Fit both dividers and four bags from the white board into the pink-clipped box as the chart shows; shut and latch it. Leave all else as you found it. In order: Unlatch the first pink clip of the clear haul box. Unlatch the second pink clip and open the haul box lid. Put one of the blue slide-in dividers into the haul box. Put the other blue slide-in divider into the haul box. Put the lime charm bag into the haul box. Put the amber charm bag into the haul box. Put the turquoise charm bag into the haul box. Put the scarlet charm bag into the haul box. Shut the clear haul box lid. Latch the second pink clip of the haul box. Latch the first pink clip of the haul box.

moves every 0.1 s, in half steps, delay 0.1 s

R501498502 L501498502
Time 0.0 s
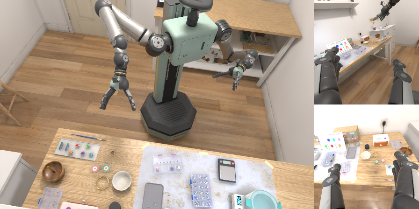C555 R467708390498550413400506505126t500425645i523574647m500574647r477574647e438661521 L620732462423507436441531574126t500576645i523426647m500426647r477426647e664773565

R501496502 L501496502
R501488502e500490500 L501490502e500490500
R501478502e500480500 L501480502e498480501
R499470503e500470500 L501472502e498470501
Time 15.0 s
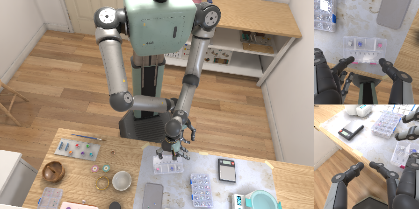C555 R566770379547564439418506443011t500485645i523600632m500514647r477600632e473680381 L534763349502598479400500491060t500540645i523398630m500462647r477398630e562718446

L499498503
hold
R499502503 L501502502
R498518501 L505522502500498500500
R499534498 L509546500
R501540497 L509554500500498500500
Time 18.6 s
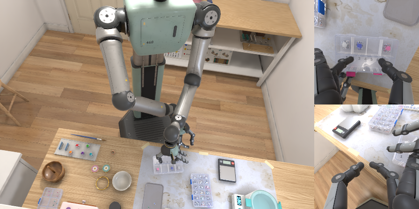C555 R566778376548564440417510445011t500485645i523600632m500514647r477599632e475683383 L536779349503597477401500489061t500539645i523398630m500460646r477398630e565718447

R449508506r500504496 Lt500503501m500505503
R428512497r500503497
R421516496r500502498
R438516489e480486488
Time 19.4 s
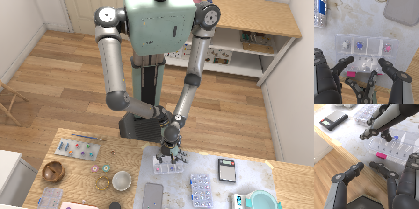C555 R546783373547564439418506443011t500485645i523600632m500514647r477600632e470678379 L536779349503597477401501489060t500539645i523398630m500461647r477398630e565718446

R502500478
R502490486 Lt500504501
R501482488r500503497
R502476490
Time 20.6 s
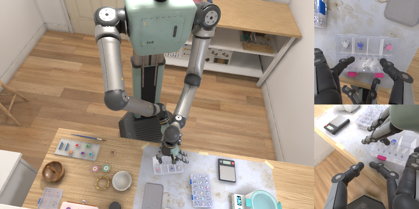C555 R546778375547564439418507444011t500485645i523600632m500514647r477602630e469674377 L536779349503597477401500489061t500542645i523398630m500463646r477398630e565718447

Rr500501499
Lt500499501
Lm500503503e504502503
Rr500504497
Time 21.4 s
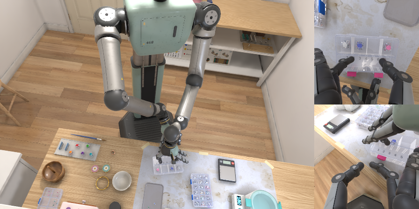C555 R546778375547564439418506443011t500485645i523600632m500514647r477603629e469674377 L536779349503597477401501489061t500541645i523398630m500462646r477398630e568718445

R499508507 L505502506t500509500m500492502
R499508507 L503482505t500509500m500489502
R499508507 L509456504499500503500t500504500m500489501
R501508506 L516432505t500499500m500497499
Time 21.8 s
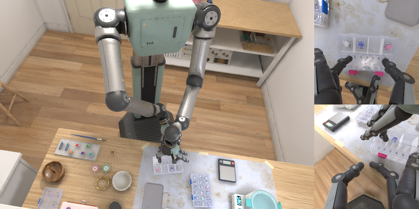C555 R546780376547564439418506443011t500485645i523600631m500514647r477603629e470675378 L536776349503597478401501488076t500549645i523398630m500455649r477398630e568718445

R501506502 L540432515496500500500t500498500m500500498
R500504496 L564440523491500500500m500502498
R500504491 L584462531488502499500
R501502488 L592478533486502498500
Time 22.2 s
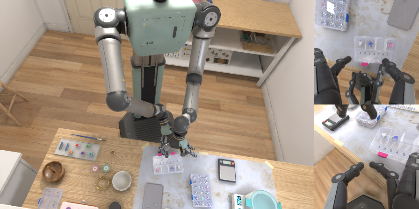C555 R546781375547564439418506443011t500485645i523600631m500514647r477603629e471676378 L547762353502596473401499489076t500548645i523398630m500454647r477398630e568721452

R501500488 L597488535485502497500
R502500490 L596488538486500498500
R500486491503500501500 L596488538486500498500
R499466494505500502500e464484487 L594488537483502498500e507508557
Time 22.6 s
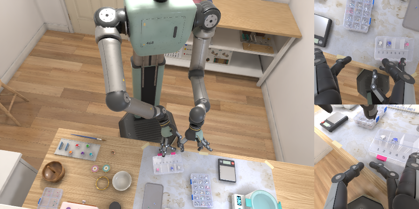C555 R547781373547564439418506443011t500485645i523600631m500514647r477603629e470676378 L568759360503593462401499490075t500548645i523398630m500455646r477398630e574725467

R500452491508498503500e453478484 L594488537483502498500e496506549
R501448488508498503500e450476486 L593488535486502498500e478504541
R501446484508498503500 L594488534486500498500e465502527
R501448481509498504500 L595488536484500499500e460500510
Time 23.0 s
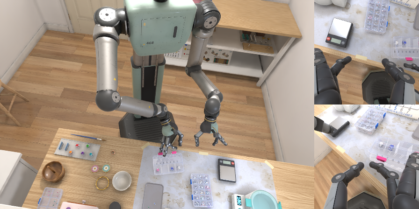C555 R547771370546568444418508443011t500485645i523600631m500514647r477603629e461671375 L588756367503587451400499492075t500548645i523398630m500455646r477398630e571726478

R501450475509498504500 L593488535485502497500e472500494
R502452470511498503500 L586490534487502498500e489500483
R502456465511498503500 L569490529488500499500
R504460464509498504500 L549492520491500500500
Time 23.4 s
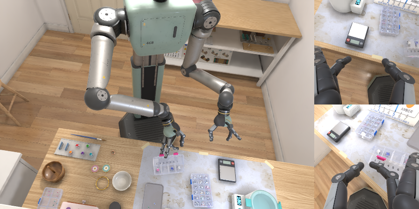C555 R547761364545574450419510442011t500485645i523600631m500514647r477603629e452667373 L607754374504581442400499493075t500548645i523398630m500455646r477398630e564726478

R505464461509498504500 L526496511
R504466455511500503500 L510498506
R502472452511500503500
R503478449509498504500
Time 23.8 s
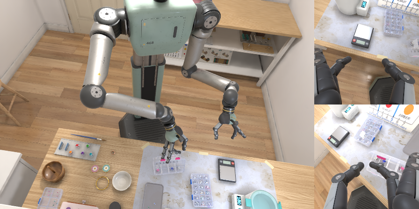C555 R548753355543578456419512443011t500485645i523600631m500514647r477603629e449662371 L612753376503580439400499493075t500548645i523398630m500455646r477398630e564726476

R505484453508498503500
R504488460508498503500
R502492474
R501496488
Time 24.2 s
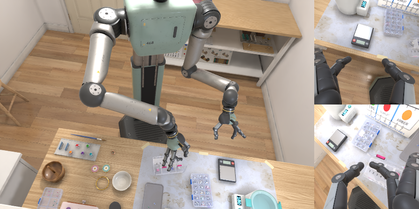C555 R549750345542582461420514442011t500485645i523600631m500514647r477603629e449658370 L612753376504580440400499493075t500548645i523398630m500455646r477398630e564726476

hold
hold
R497498515
R497500529
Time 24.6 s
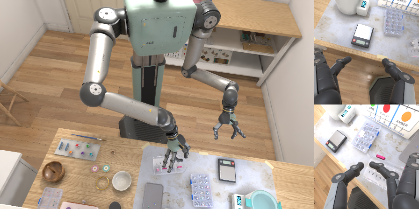C555 R549750345542582461420514442011t500485645i523600631m500514647r477603629e450657370 L612753376504580440400499493075t500548645i523398630m500455646r477398630e564726476

R494500546
R490498555500502500500t500498500m500502500
R472486542501504502500t500494500m500505500
R449478520502506504500t500493500m500507500
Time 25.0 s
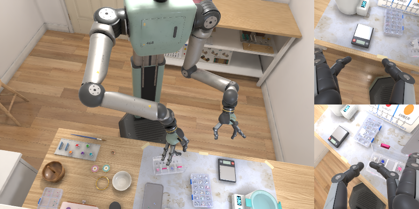C555 R547750354542582461419514443013t500484645i523600631m500515647r477603629e449658371 L612753376503580440400499493075t500548645i523398630m500455646r477398630e564726476

R421488509505510504500
R400504511506514508500m500503500
R389512512506516508500
R390512514506516508500
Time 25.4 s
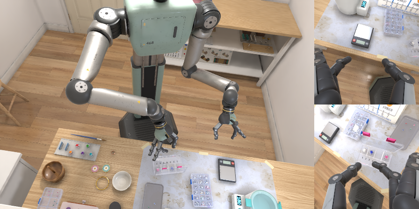C555 R529749357535585460414512450025t500478645i523600631m500521647r477603629e437656372 L612753376503580440400499493075t500548645i523398630m500455646r477398630e564726476

R390512514505516509500
R391512512505516509500
R392512513506516508500 L501498502
R390512514506516508500e426486532
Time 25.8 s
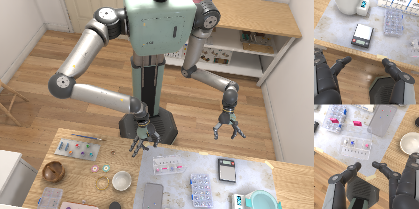C555 R505752359525588460408509462025t500478645i523600631m500521647r477603629e421655376 L612753376503580440400499493075t500548645i523398630m500455646r477398630e564726476

R390512514505514509500e431486536
R392512513505514509500e432490542
R392512513505516509500e432492547
R392512513505516509500e432490551
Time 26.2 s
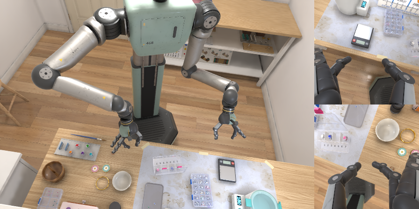C555 R481755362515591462404504472025t500478645i523600631m500521647r477603629e405652385 L612753376504580440400499493075t500548645i523398630m500455646r477398630e564726475

R389512512506516508500e435488556
R392512513505516506500e438486559
R392512513504516507500
R392510513505514509500
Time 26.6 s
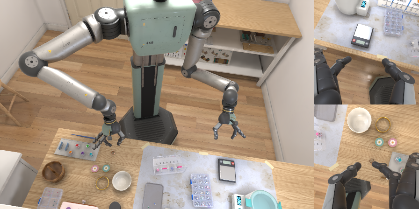C555 R457758365506593464401500485025t500478645i523600631m500521647r477603629e390649398 L612753376504580440400499493075t500548645i523398630m500455646r477398630e565726476

R392512513505514509500
R392512513506516508500
R392510513506516508500
R392510513505516509500
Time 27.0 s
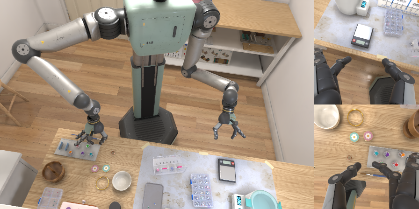C555 R433760367496595468400495496025t500478645i523600631m500521647r477603629e379647412 L612753376504580440400499493075t500548645i523398630m500455646r477398630e565726476

R392512513505516509500
R392510513505516509500
R394510512505516509500
R398512512504514507500
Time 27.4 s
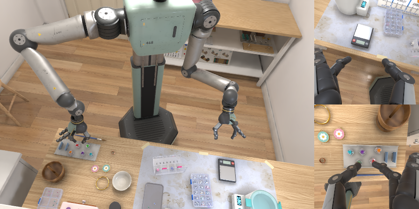C555 R409763370487595473401489508025t500478645i523600631m500521647r477603629e373645425 L612753376504580440400499493075t500548645i523398630m500455646r477398630e565726476

R420524510503512505500
R443536507503508505500
R471540504502504504500
R490536503
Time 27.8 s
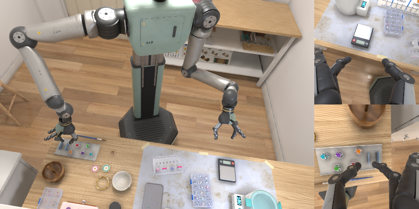C555 R392770371481595476402485515025t500478645i523600631m500521647r477603629e372645429 L612753376504580440400499493075t500548645i523398630m500455646r477398630e565726475

R499522503
L502498504
hold
hold
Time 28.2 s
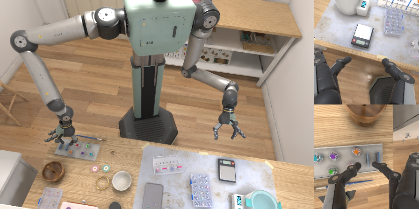C555 R392774372481595477402484515025t500478645i523600631m500521647r477603629e373647426 L612753376504580440400499493075t500548645i523398630m500455646r477398630e565726475

hold
hold
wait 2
R504496503
hold
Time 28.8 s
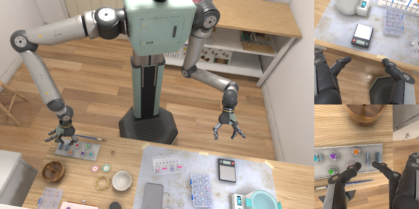C555 R392774372481595477402484515025t500478645i523600631m500521647r477603629e373647426 L612753376504580440400499493075t500548645i523398630m500455646r477398630e565726475

hold
hold
R496512500500504500500t500503500i500502498m500496500
R489526497500506500500t500504500m500495500
R490530498500506500500t500504500m500495500
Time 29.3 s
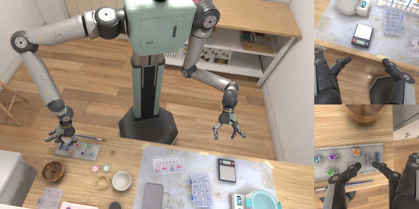C555 R391776371481595477403484517023t500479645i523600632m500519647r477603629e373647425 L612753376504580440400499493075t500548645i523398630m500455646r477398630e565726475

R494526501t500500501i500503497m500499500
R499522503t500503499i500502498m500494498r500497502
R501518502t500501500i500503497m500499500r500501500
R501510502m500499500r500501500
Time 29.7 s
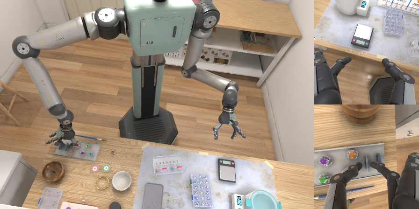C555 R390782371480595478403485519015t500481645i523599633m500514646r477601630e375650421 L612753376504580440400499493075t500548645i523398630m500455646r477398630e565726475

Rt500504499i500502498m500495499r500498502
Rt500501500i500504496m500501500r500501500
Rt500501500i500504496m500498500
Rt500503499i500502498m500496498r500500499
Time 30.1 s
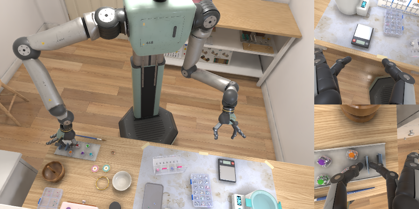C555 R390783371480595478403485519011t500483644i523598633m500513646r477600632e376650420 L612753376504580440400499493075t500548645i523398630m500455646r477398630e565726475

Rt500502501i500505496m500498501r500502498
Rt500504501m500497501
Rt500503501r500504496
Rt500505500m500496500
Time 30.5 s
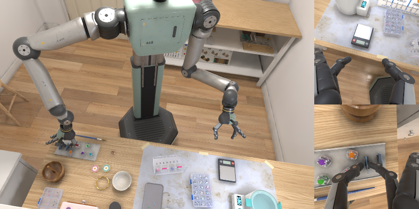C555 R390783371480595478403485519007t500486645i523600631m500510647r477599632e376650420 L612753376504580440400499493075t500548645i523398630m500455646r477398630e565726475

Rt500505500m500495500
Rt500505500m500495500
Rt500505500m500499500
Rt500502499m500497498
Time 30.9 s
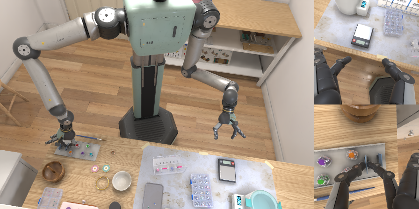C555 R390783371480595478403485519000t500490645i523602630m500507647r477598633e376650420 L612753376504580440400499493075t500548645i523398630m500455646r477398630e565726475

Rt500504498i500498501m500492496r500502499
Rt500503498i500496504r500499501
Rt500504498i500495504r500498502
Ri500497503m500492497r500496503
